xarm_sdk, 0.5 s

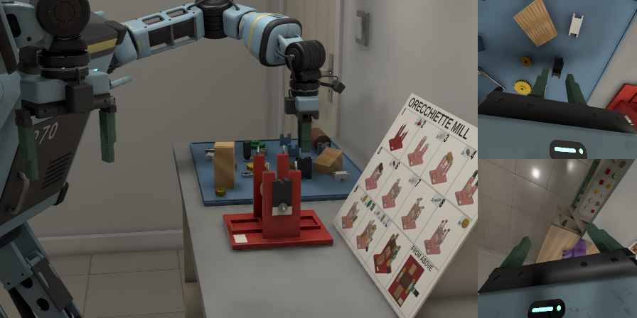R 383 -401 254, 0 0 -100, 48 88 0, 110. L 541 356 92, 1 1 -100, 40 -92 0, 35. Base. Camera 907 -1251 543, -30 91 -28, 95 31 -1
right.set_servo_cartesian([382.8, -400.9, 253.7, -179.8, 0.1, 151.6])
right.set_gripper_position(850)
left.set_servo_cartesian([540.9, 355.7, 92.2, -179.7, -0.5, 23.3])
left.set_gripper_position(267)
base.move(0.0, 0.0, 0.0)

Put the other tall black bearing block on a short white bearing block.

right.set_servo_cartesian([382.9, -400.9, 253.4, -179.8, 0.1, 151.6])
left.set_servo_cartesian([539.7, 355.2, 57.9, -179.7, -0.5, 23.4])
base.move(-0.1, 0.0, 0.0)
